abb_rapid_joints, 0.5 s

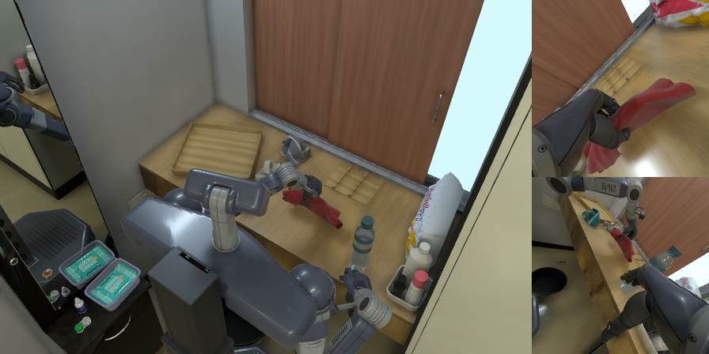R joints -50 -25 92 136 77 -100 -42, 293 -231 932, 15 15 -98, 71 67 21, 96, tips 15 -12 123, 21 105 125, 4 106 125, -13 107 122, -28 104 102. L joints 18 45 -47 86 20 -82 24, 587 88 891, 1 0 -100, -98 18 -1, 19, tips 15 -28 124, 21 -62 125, 4 -62 125, -12 -58 121, -27 -58 109. Torso joints 551. Base. Camera -453 -498 2235, 55 43 -72, 60 -80 -1
T_ROB_R: MoveAbsJ [-50.0,-24.5,92.4,136.2,76.7,-99.9,-41.6], vmax, fine, tool0;
T_ROB_R: g_MoveTo 96.0;
T_ROB_R: Set_thumb [15.0,-12.1,123.0];
T_ROB_R: Set_index [21.0,104.7,124.6];
T_ROB_R: Set_middle [3.6,106.0,125.2];
T_ROB_R: Set_ring [-12.8,106.7,121.5];
T_ROB_R: Set_little [-28.1,104.4,102.2];
T_ROB_L: MoveAbsJ [18.2,45.5,-47.1,86.3,19.8,-81.8,23.5], vmax, fine, tool0;
T_ROB_L: g_MoveTo 18.6;
T_ROB_L: Set_thumb [15.5,-28.2,124.1];
T_ROB_L: Set_index [20.8,-61.6,125.5];
T_ROB_L: Set_middle [4.3,-62.1,124.7];
T_ROB_L: Set_ring [-12.3,-58.3,121.4];
T_ROB_L: Set_little [-27.4,-58.5,109.4];
Set_torso [551.0];
Set_base [0.0,0.0,0.0];

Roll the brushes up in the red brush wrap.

T_ROB_R: Set_thumb [15.2,-11.9,123.5];
T_ROB_R: Set_index [21.0,105.9,124.4];
T_ROB_R: Set_middle [3.7,106.2,125.2];
T_ROB_R: Set_ring [-12.7,106.3,121.6];
T_ROB_R: Set_little [-28.0,104.6,102.3];
T_ROB_L: MoveAbsJ [18.2,45.5,-47.1,86.3,19.8,-81.8,23.6], vmax, fine, tool0;
T_ROB_L: g_MoveTo 16.8;
T_ROB_L: Set_thumb [15.5,-29.3,123.9];
T_ROB_L: Set_index [20.7,-60.0,124.8];
T_ROB_L: Set_ring [-12.1,-58.7,121.8];
T_ROB_L: Set_little [-27.3,-58.3,109.4];
